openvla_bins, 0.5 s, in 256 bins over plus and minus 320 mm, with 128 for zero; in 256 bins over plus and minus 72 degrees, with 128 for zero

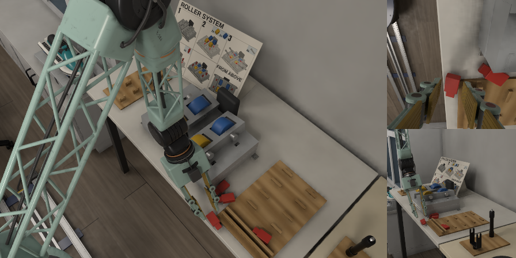R 45 261 1084, 34 79 51, 83 -51 23, 40. Camera 1092, 2 -57 -82

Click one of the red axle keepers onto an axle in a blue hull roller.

132 137 133 128 128 128 58
